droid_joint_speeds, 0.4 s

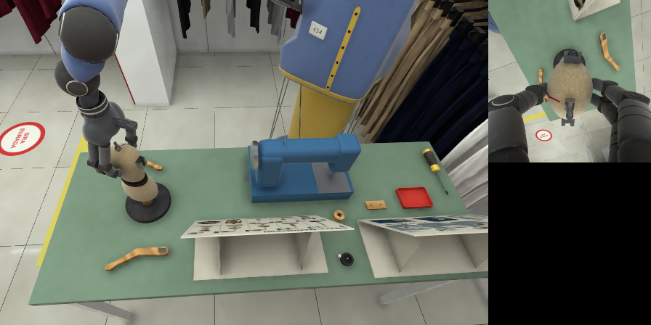R joints 125 27 -132 82 -70 33 125, 899 -272 284, 1 0 -100, 97 25 0, 69, tips 0 -47 177, 15 45 178, -15 45 178. Torso joints 629. Base. Camera 1094 238 904, -49 -30 -82, -55 83 3

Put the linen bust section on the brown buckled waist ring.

[-0.04, 0.01, 0.01, 0.01, 0.02, -0.04, 0.01, 0.67, 0.000, -0.043, 0.011, 0.000, 0.032, 0.007, 0.000, 0.035, 0.008, 0.000, 0.000, 0.000, 0.000]
